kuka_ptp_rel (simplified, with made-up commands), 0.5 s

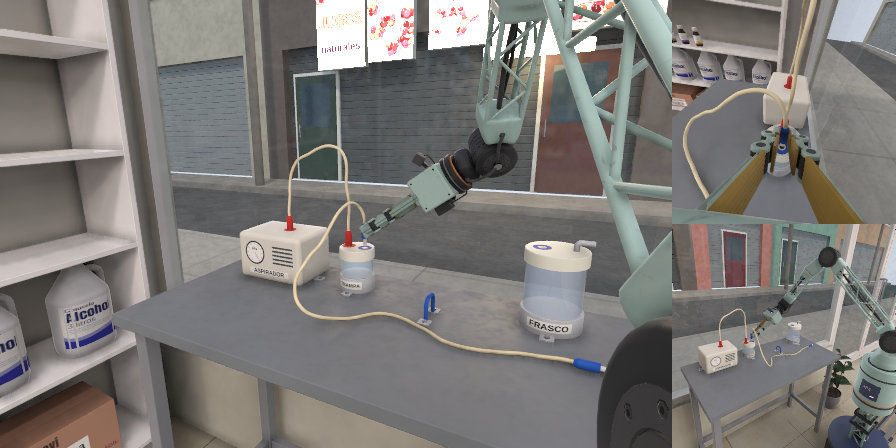R joints 70 44 103 84 50 42, 569 -737 168, 82 -1 -58, -1 -100 0, 16. Torso joints 160. Base. Camera 136 188 435, 49 -84 -24, -87 -50 -3

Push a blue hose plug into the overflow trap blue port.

PTP_REL {A1 0.12, A2 1.26, A3 0.03, A4 1.24, A5 0.56, A6 -1.48}
GRIP(0.0)
